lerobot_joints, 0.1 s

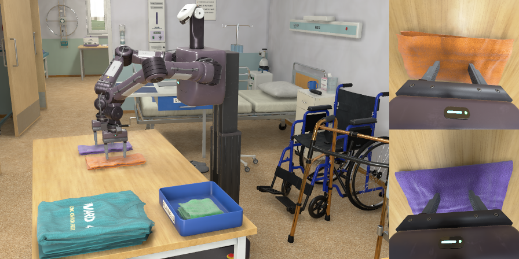R joints 99 20 -124 85 -60 11 67, 519 -113 873, 0 0 -100, -100 2 0, 70. L joints 100 21 -124 90 -59 9 67, 500 111 874, 0 0 -100, 100 -2 0, 70. Torso joints 760. Base. Camera 812 2008 1530, -33 -90 -27, -94 35 0
{"right_j1.pos": 99.0, "right_j2.pos": 20.2, "right_j3.pos": -123.9, "right_j4.pos": 85.2, "right_j5.pos": -59.6, "right_j6.pos": 10.6, "right_j7.pos": 66.8, "right_grip.pos": 64, "left_j1.pos": 100.1, "left_j2.pos": 21.2, "left_j3.pos": -124.5, "left_j4.pos": 90.1, "left_j5.pos": -59.2, "left_j6.pos": 9.2, "left_j7.pos": 67.1, "left_grip.pos": 64, "t1.pos": 760.3, "forward.pos": 0.0, "left.pos": 0.0, "turn_left.pos": 0.0}

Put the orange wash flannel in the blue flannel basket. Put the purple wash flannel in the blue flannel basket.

{"right_j1.pos": 98.6, "right_j2.pos": 20.1, "right_j3.pos": -124.0, "right_j4.pos": 85.0, "right_j5.pos": -59.4, "right_j6.pos": 10.4, "right_j7.pos": 66.8, "right_grip.pos": 64, "left_j1.pos": 99.8, "left_j2.pos": 21.2, "left_j3.pos": -124.6, "left_j4.pos": 89.8, "left_j5.pos": -59.0, "left_j6.pos": 9.0, "left_j7.pos": 67.0, "left_grip.pos": 64, "t1.pos": 760.3, "forward.pos": 0.0, "left.pos": 0.1, "turn_left.pos": 0.0}
